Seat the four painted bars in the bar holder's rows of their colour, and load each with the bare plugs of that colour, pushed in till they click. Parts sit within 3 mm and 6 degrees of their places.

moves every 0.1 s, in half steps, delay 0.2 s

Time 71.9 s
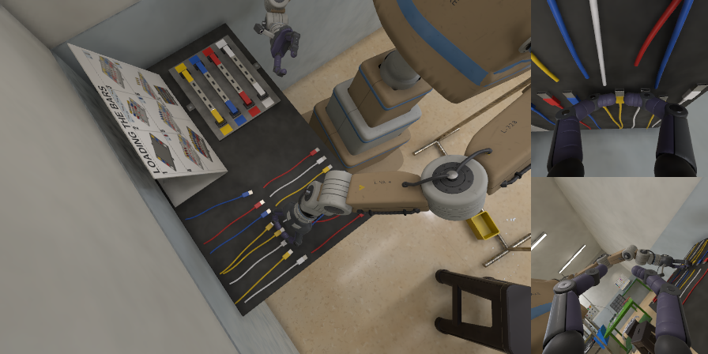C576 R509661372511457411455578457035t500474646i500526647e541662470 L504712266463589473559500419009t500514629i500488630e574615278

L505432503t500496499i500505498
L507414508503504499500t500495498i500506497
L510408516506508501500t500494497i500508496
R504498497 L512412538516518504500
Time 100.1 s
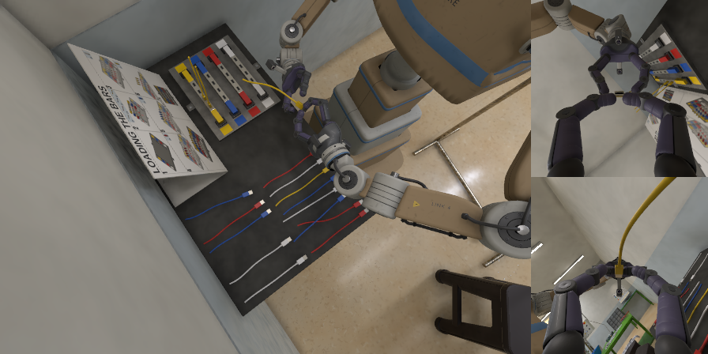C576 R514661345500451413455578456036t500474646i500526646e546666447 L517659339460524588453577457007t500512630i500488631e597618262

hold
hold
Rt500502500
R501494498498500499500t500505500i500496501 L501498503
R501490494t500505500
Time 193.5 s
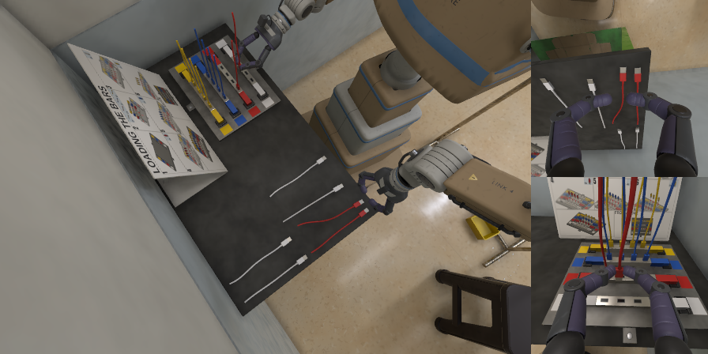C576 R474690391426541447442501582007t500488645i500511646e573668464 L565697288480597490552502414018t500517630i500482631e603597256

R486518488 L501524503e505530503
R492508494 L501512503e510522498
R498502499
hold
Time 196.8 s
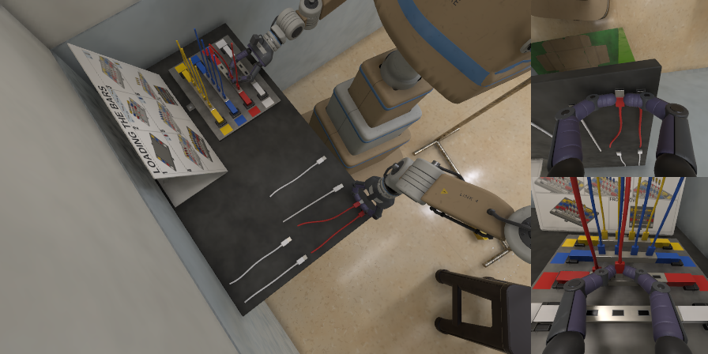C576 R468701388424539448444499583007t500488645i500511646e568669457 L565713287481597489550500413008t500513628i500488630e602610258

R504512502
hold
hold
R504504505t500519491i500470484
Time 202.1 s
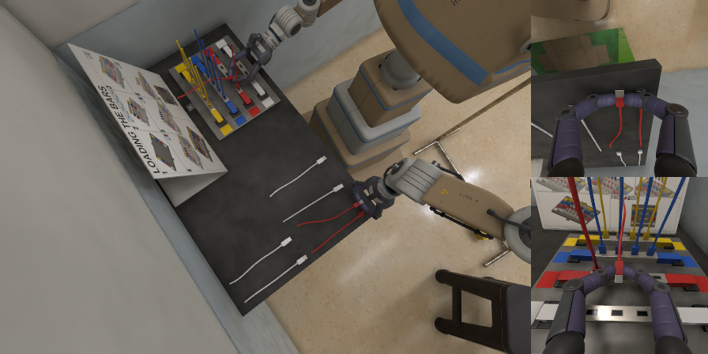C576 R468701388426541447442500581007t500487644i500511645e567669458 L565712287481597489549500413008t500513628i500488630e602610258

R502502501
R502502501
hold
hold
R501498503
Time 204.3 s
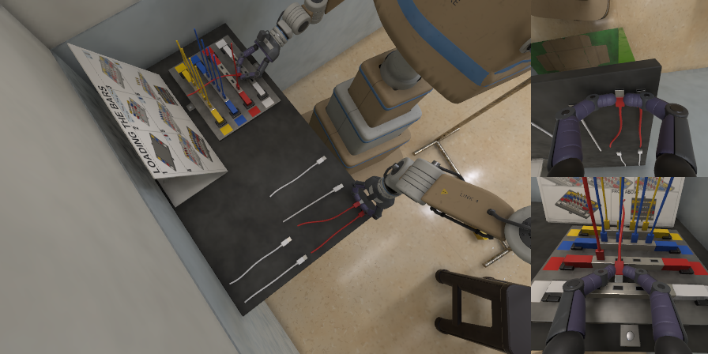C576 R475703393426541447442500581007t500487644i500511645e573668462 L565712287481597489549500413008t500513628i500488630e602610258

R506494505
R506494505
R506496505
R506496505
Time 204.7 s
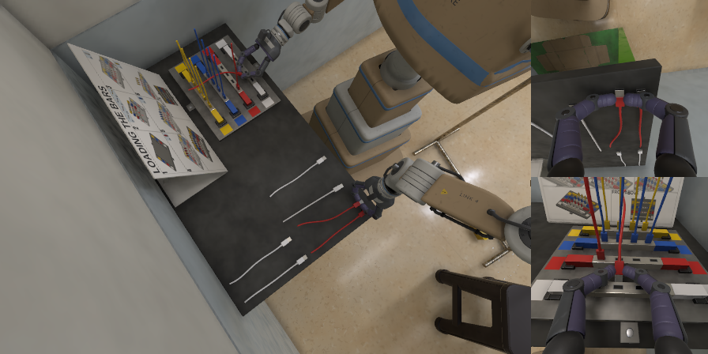C576 R475702393426541447442500581007t500487644i500511645e574668463 L565712287481597489549500413008t500513628i500488630e602610258

R508496506
R508496506
R508496506
R508498506
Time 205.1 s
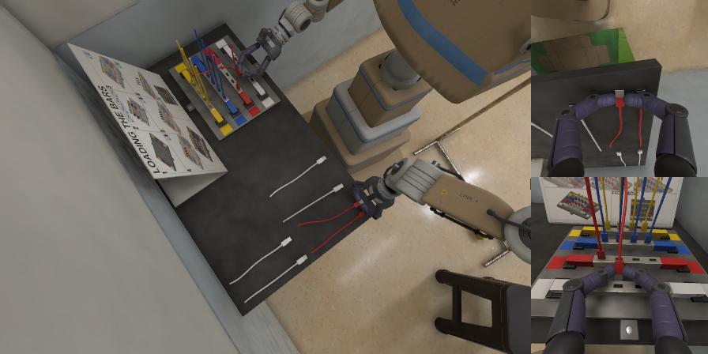C576 R476702394426541447442500582007t500487644i500511645e575668463 L565712287481597489549500413008t500513628i500488630e602610258

R508498506
R508498506
hold
R506500505
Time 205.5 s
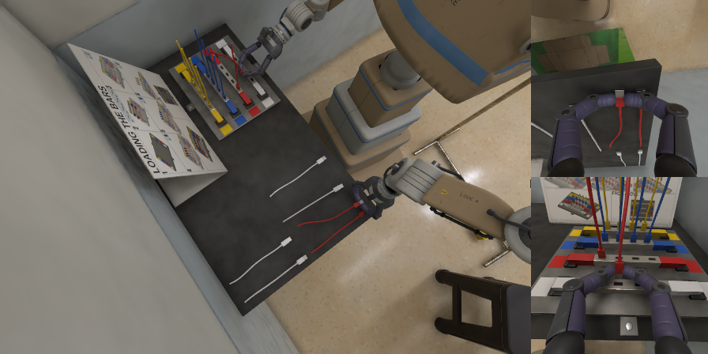C576 R477701394426541447442500582007t500487644i500511645e576668464 L565712287481597489549500413008t500513628i500488630e602610258

hold
hold
hold
hold
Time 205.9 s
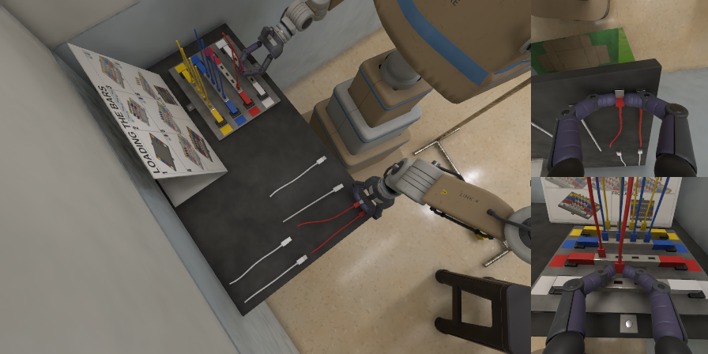C576 R477701394426541447442500581007t500487644i500511645e576668464 L565712287481597489549500413008t500513628i500488630e602610258

hold
R502498501
R496494498
R487486491498500504500
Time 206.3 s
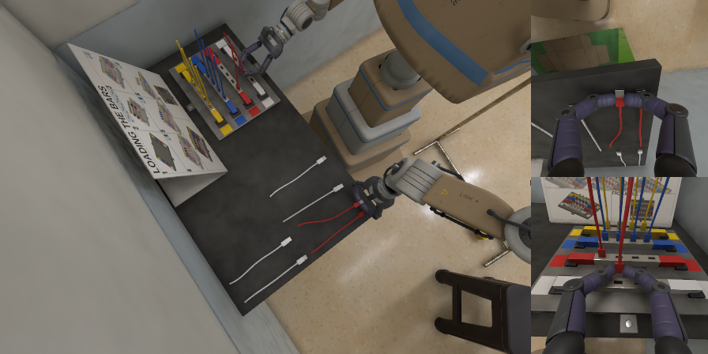C576 R477701394426541447442500581007t500487644i500511645e576668464 L565712287481597489549500413008t500513628i500488630e602610258

R475478483495500504500
R468484479495500506500e464504486
R466494478495500506500e464504483
R477500484497500505500
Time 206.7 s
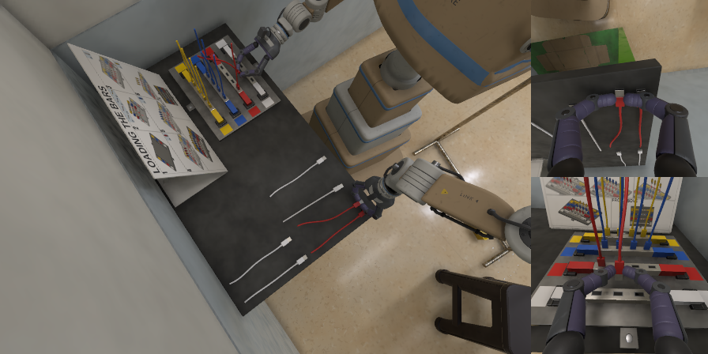C576 R473699392425538446442500582007t500487644i500511645e574668462 L565712287481597489549500413008t500513629i500488630e602610258

R485500490498500504500
hold
hold
hold
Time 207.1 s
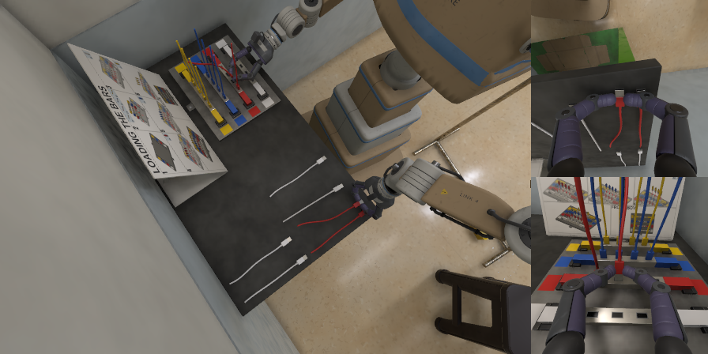C576 R468699388423534446442500581007t500487644i500511645e568669459 L565712287481597489549500413008t500513628i500488630e602610258

R502498501
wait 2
R500502500497500505500
R498504499495502509500
R499506497495502509500
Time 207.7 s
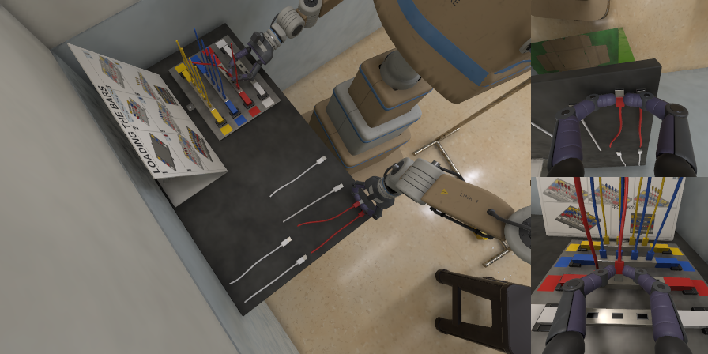C576 R468699388423534445442500581007t500487644i500511645e568669459 L565712287481597489549500413008t500513628i500488630e602610258

R501506498495502509500
R500504500
hold
R502498501
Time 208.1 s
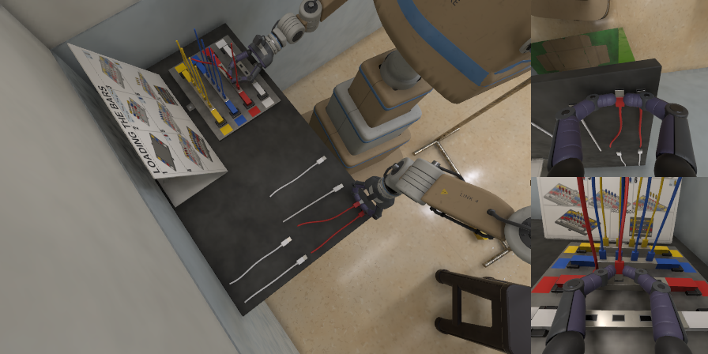C576 R468701388421527446443499582007t500487644i500511645e569669458 L565712287481597489549500413008t500513629i500488630e602610258

hold
hold
R500500500
hold
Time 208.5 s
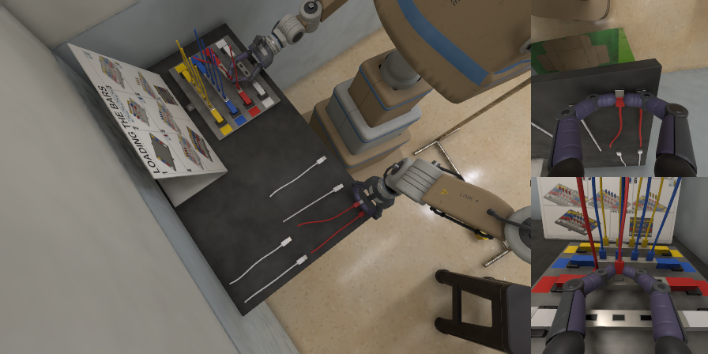C576 R468701388421527446443499582007t500487644i500511645e569669458 L565712287481597489549500413008t500513629i500488630e602610258

R500500500
R500502500
hold
R502502501
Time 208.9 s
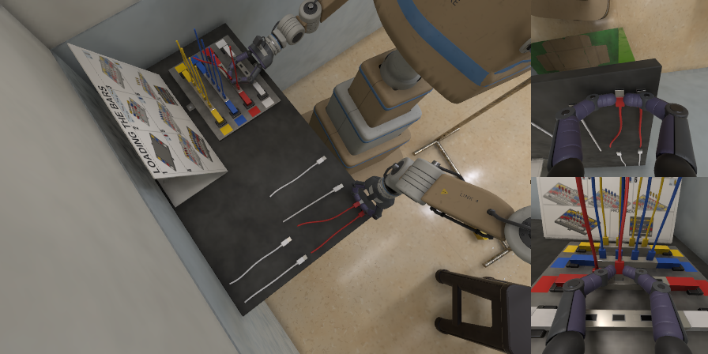C576 R468701387421527446443499582007t500488644i500511645e569669457 L565712287481597489549500413008t500513629i500488630e602610258

hold
R502502501
hold
hold
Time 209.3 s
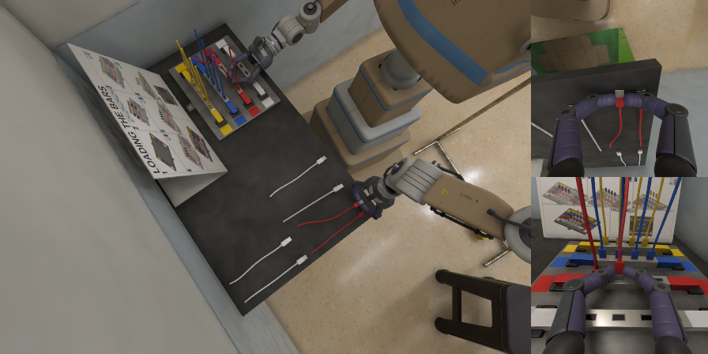C576 R468702387421527445443499582007t500488644i500511645e568669457 L565712287481597489549500413008t500513629i500488630e602610258

R504500502
R504502505
R506504505
R506504505
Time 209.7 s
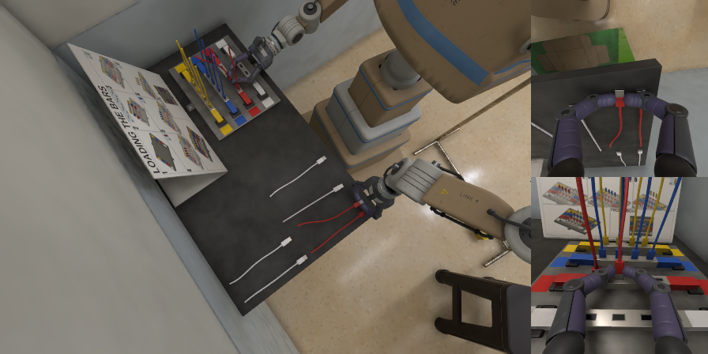C576 R468702387421527445443499582007t500488644i500511645e568669457 L565712287481597489549500413008t500513628i500488630e602610258

R506504505
R506506505
R506506505
R506506505
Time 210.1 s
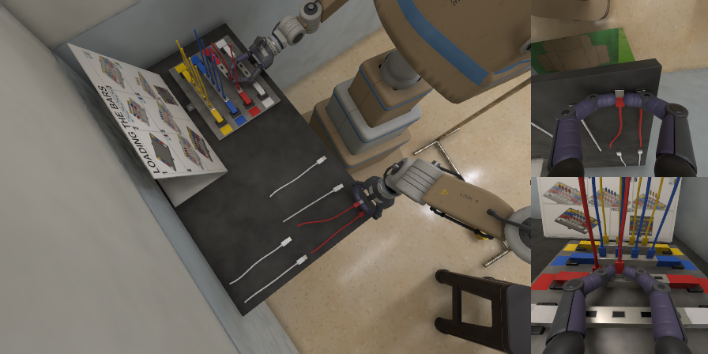C576 R468702388420526445443499582007t500488644i500511645e569669458 L565712287481597489549500413008t500513628i500488630e602610258

hold
hold
hold
hold
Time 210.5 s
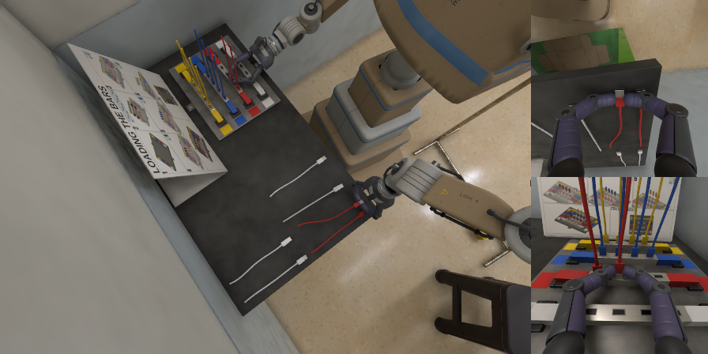C576 R468702388420526445443499582007t500488644i500511645e569669458 L565712287481597489549500413008t500513628i500488630e602610258

hold
R505508503
R505510503
R504512505
R504514505
R504516505
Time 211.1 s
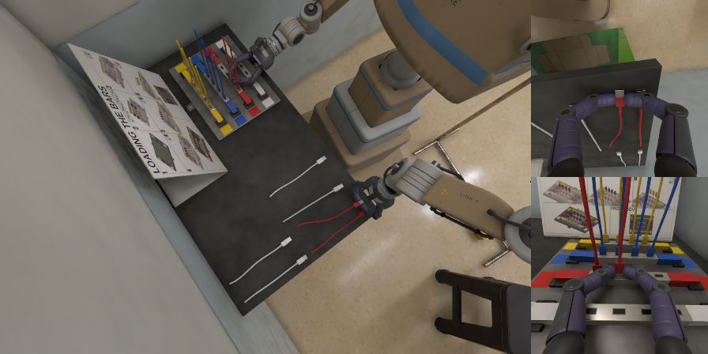C576 R468703388420526445443499582007t500488644i500511645e569669458 L565712287481597489549500413008t500513629i500488630e602610258

R504516505
R504516505
hold
hold
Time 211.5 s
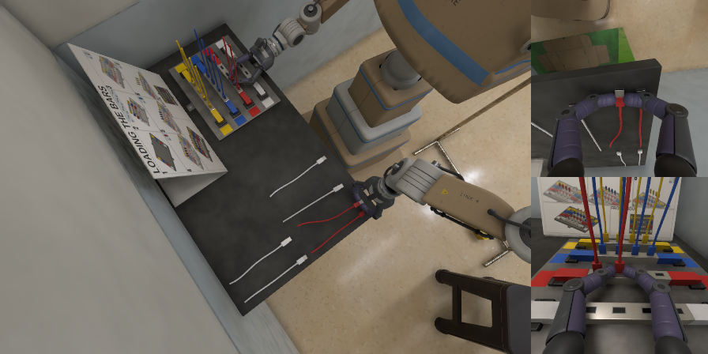C576 R468704388420525445443499582007t500488644i500511645e569669457 L565712287480597489549500413008t500513629i500488630e602610258

R503508504t500512495i500482492
R500500500t500499500i500499500
R500498500t500498500i500501500
hold
hold
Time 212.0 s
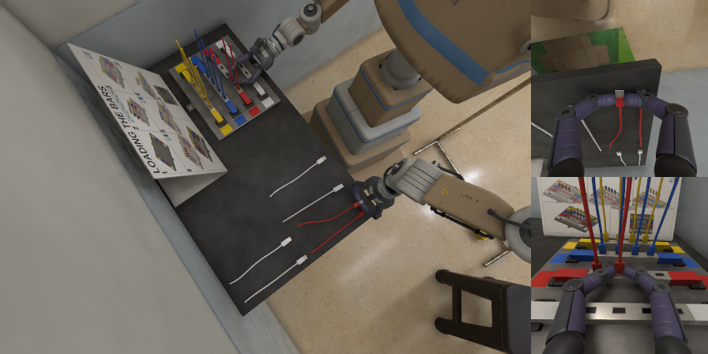C576 R468703388421527445443499582009t500487644i500513646e569669457 L565712287481597489549500413008t500513629i500488630e602610258

hold
R501496503504500497500
R501494503505500494500
R502488501506498489500
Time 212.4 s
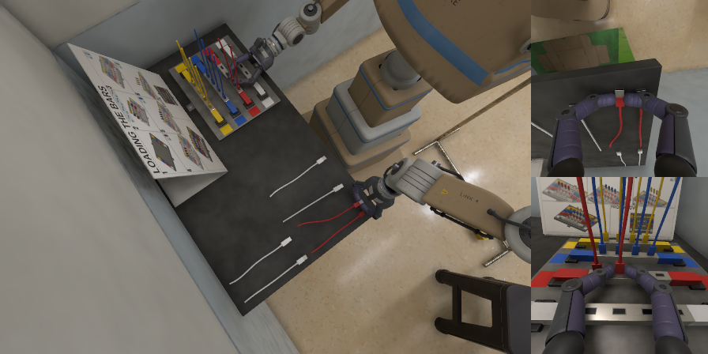C576 R468703388421527445443499582011t500486644i500514646e569669457 L565712287481597489549500413008t500513629i500488630e602610258

R502484501506498488500i500498499
R499482502506498488500
R499486502506498488500
R501490503t500501500
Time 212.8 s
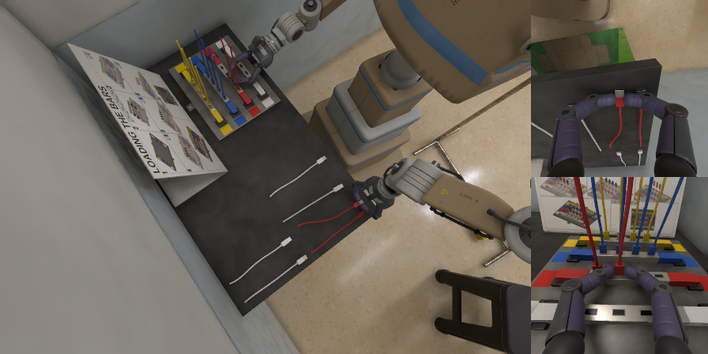C576 R469702388423535446442499582011t500485644i500514646e568669458 L565712287481597489549500413008t500513629i500488630e602610258

hold
R502496501
Ri500498499
hold
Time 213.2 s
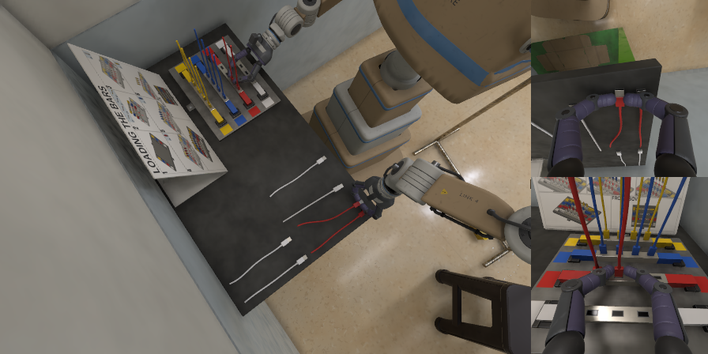C576 R468701388426540447442500581011t500485645i500513646e567669459 L565712287481597489549500413008t500513629i500488630e602610258

Rt500502499i500497499
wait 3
Rt500504499i500490497
Rt500513495i500479490
Rt500520490i500469482
Rt500520490
R502498501t500521489i500469481
R502502501t500521489i500468481
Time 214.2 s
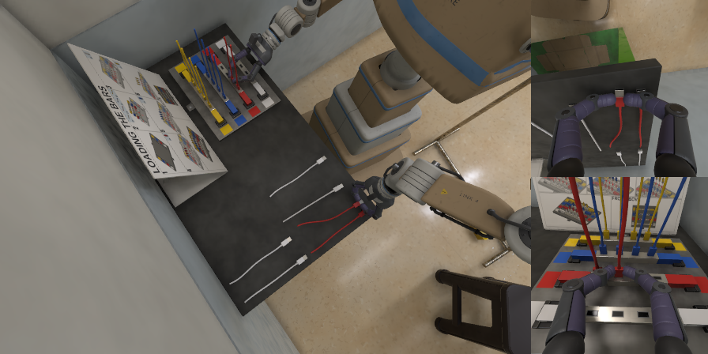C576 R468701388426540447442500581007t500487644i500511645e567669459 L565712287481597489549500413008t500513629i500488630e602610258

R502504501t500522489
R502506501i500467480
R502510501
R502512501
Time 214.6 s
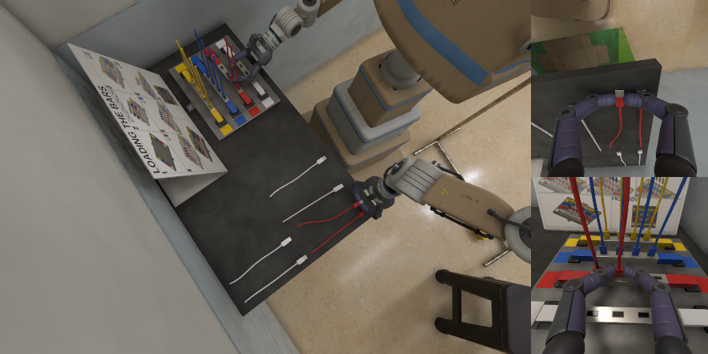C576 R468701388426540446442500581007t500488644i500511645e567669458 L565712287480597489549500413008t500513629i500488630e602610258

hold
hold
hold
R501502503t500519491i500471484 L501492503
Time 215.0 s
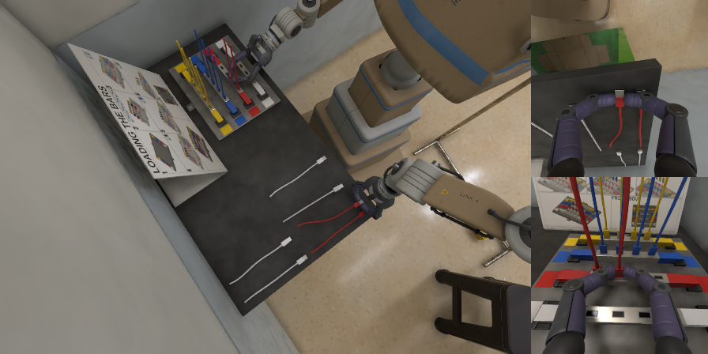C576 R468701388425540446442500581007t500488644i500511645e567669458 L565712287480597489549500413008t500513629i500488630e602610258

R503498504t500508497i500487495 L501482503
R501496503t500499500i500501500 L502466501
R502496505t500497500i500503500 L502450501t500496498i500505498
R507490513t500496500i500504500 L503434504i500506498
R514482521t500489500i500512500 L499424506500502500500t500495498i500507497
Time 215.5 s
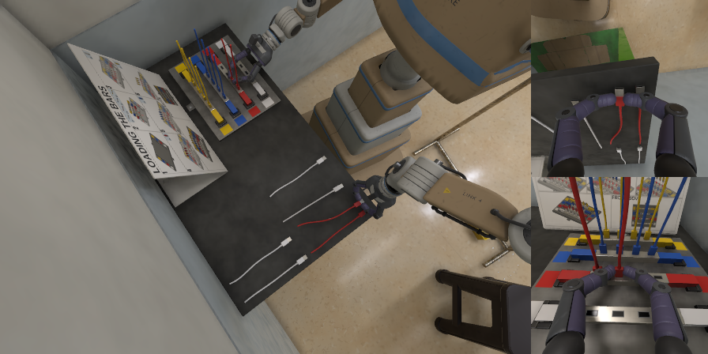C576 R468701388426540446442500581010t500486645i500513646e567669459 L565708287480597489550500413008t500513629i500488631e603607257

R532470530498498499500t500487501i500512501 L490420515506508501500t500495497i500509496e505448494
R548460529495494497500t500491501 L478422525514516503500t500494497i500510495e517450493
R553456507482486491500t500497501 L465434538522524505500i500511494
R547458479469476482500 L455448547528530508500t500493496i500512493
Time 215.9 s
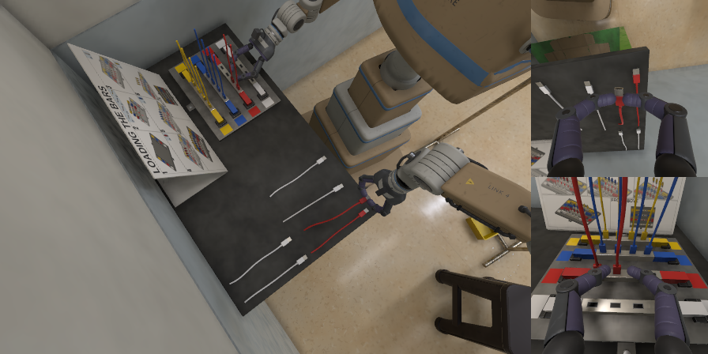C576 R473697392427541446441501581032t500474645i500523646e573668465 L563693289479597493546504411007t500512629i500488632e606597255

R543464461462470478500 L446454551530534507500i500514492
R540466458460468477500 L444458552532534508500
R541466456460468477500 L444458552533534510500t500492496i500515491
R540466458460468477500 L446458551533534510500t500491495i500516490
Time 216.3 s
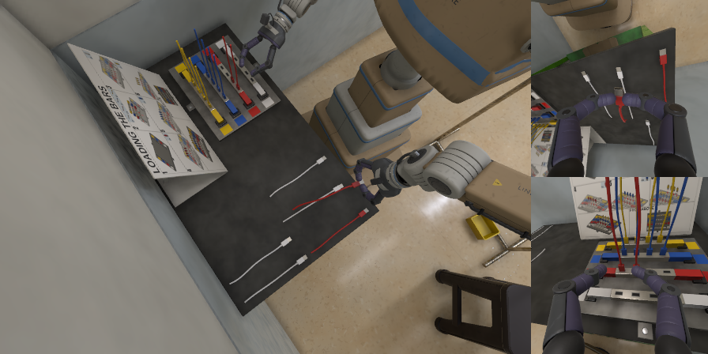C576 R483689387442535427430525567036t500473646i500526646e569666473 L554682299476596517525523406007t500512629i500488632e608594254

R541466456460468477500 L448458552533536510500
R539466455460468477500 L446460551534534509500i500518488
R539466455458466476500 L445460553534534509500e451500515
R539466455460468477500 L445462553533534510500t500490494i500520486
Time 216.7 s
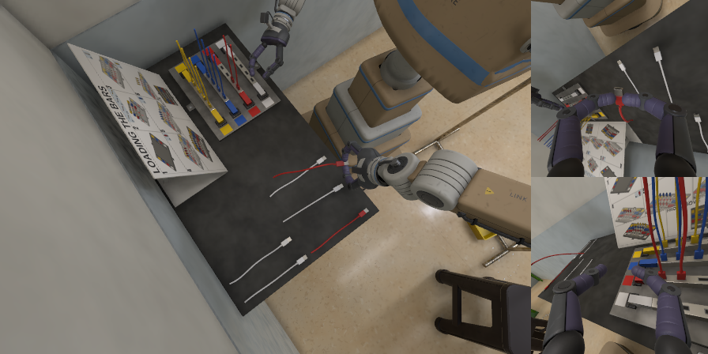C576 R492682377465519408425552540036t500473646i500526646e561666473 L542673310478586545499546411007t500511629i500488633e603594256

R542466454460468477500 L445460555533534510500
R540466453460468477500 L447462554532534508500
R539468455462468478500 L449464550529532509500
R540468453462470478500 L452466549529530509500
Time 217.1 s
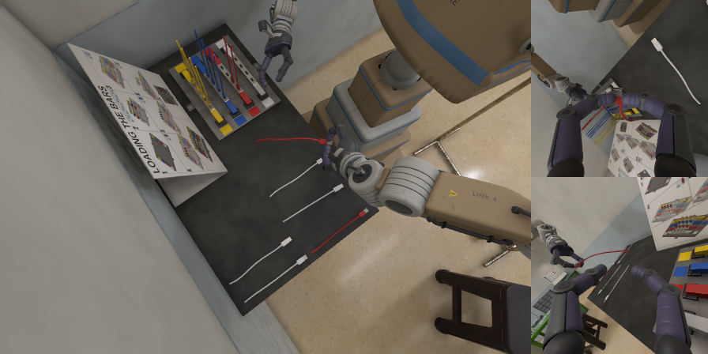C576 R500675368485499401429570510036t500473646i500526646e555666469 L532666320486574566478563425007t500511629i500488633e594595260

R542466450462470478500 L457470548528528508500
R541464447464472479500 L462476548523524508500
R532464447474478484500 L477490544515516506500
R525466443482484491500 L489502542510508503500
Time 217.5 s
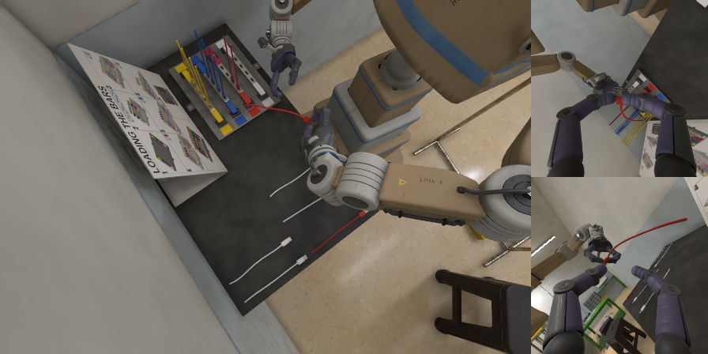C576 R509668358505471404443578474036t500473646i500526646e546665458 L521659331499558582460575447007t500511629i500488633e579597270

R517474455491492495500 L499506529
R511482470 L502506517t500490495i500521485
R507488486 L504502509500500500500
R502494496
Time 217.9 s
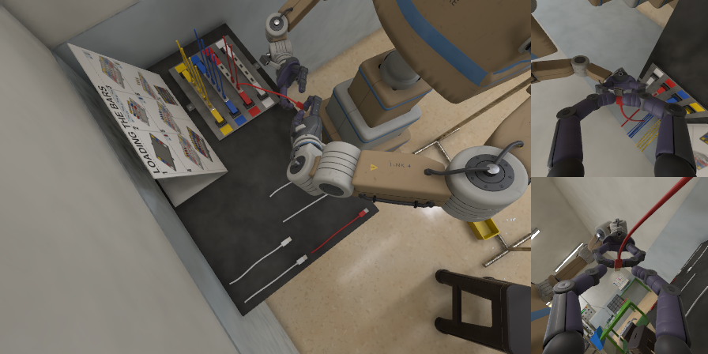C576 R514661346512457411454577456036t500473646i500526646e540663445 L518659339505551586454578457007t500511629i500488633e572600276

hold
R501498503
hold
hold
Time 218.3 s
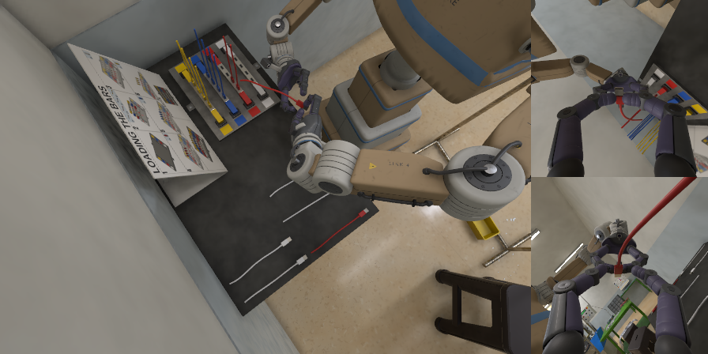C576 R514661345512457411454578456036t500473646i500526646e540663444 L518659340505551586454578457007t500512630i500488632e572600277

hold
R504496497494502499500t500505500i500496500
R504494493489506499500 Lt500488491i500519486
R504492493489506499500i500496500
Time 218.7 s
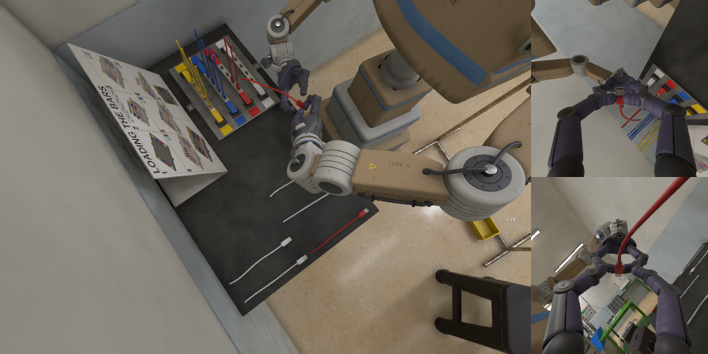C576 R514661345512457411454577456036t500473646i500526646e540663444 L518659340505551586454578457007t500513631i500489632e572600276

R505492496491504500500t500505500i500496500
R504494497494502499500i500496500
Rt500504500i500496500
Rt500505500i500496500
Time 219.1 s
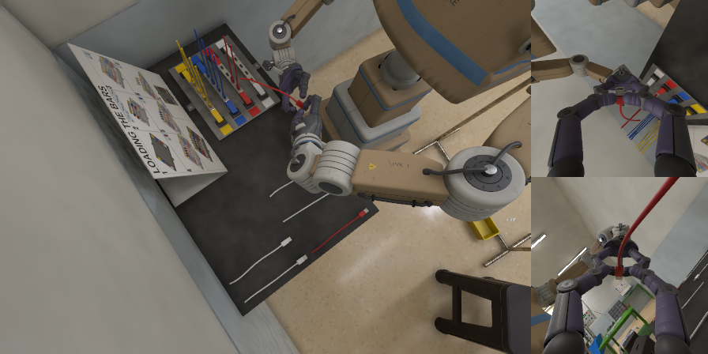C576 R514660344509451413453575453026t500479646i500522646e540663442 L518659340505551586454578457007t500513631i500489631e572600276

Ri500496500 Li500518488
Rt500504500i500496500
Rt500505500i500496500
Rt500499500i500496500
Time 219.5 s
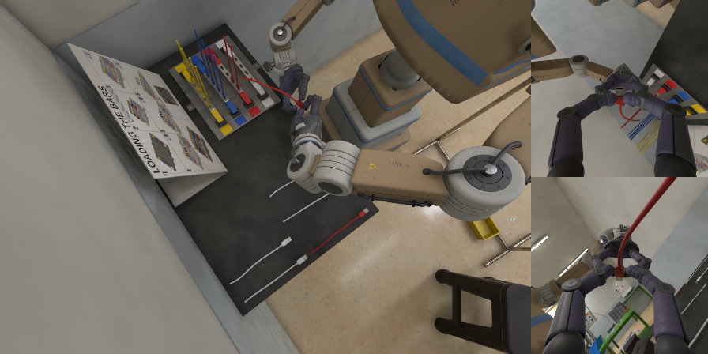C576 R514660343509450414453574452016t500485646i500517646e540663441 L518659340505551586454578457007t500513631i500489631e572600276

Rt500499500i500496500
Rt500506498i500494498
Rt500517493i500481491
Rt500525487i500468481 Lt500490493i500514491
Rt500526486i500465478 Lt500497498i500505497
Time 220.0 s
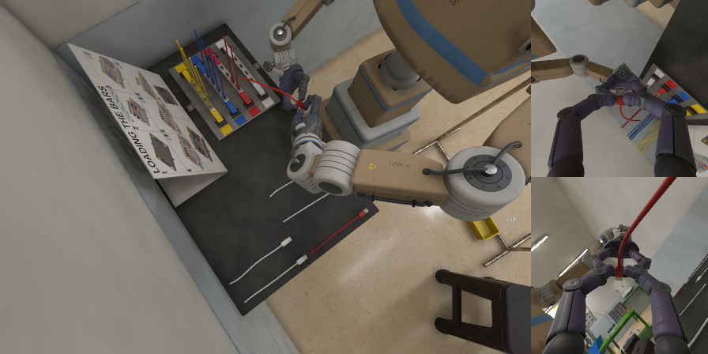C576 R514660343509450414453574452011t500485646i500513647e540663441 L518659340505551586454578457007t500513631i500489631e572600276

Ri500465478 Lt500501500i500499500
Lt500504500i500497500
Lt500506500i500494500
Li500493500
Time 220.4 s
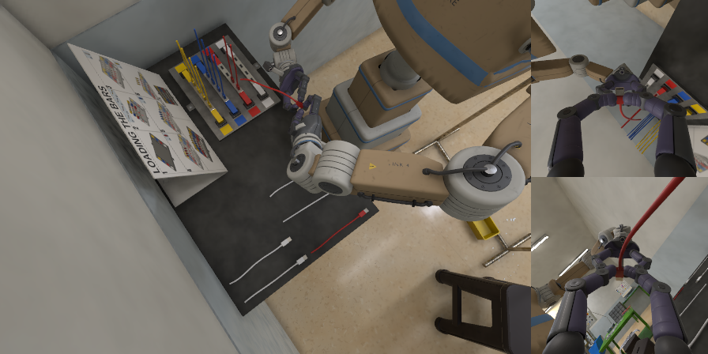C576 R514660343509450414453574452007t500489645i500512646e540663441 L518659340505551586454578457007t500513631i500489632e572600277

Lt500502499i500496499
hold
hold
hold
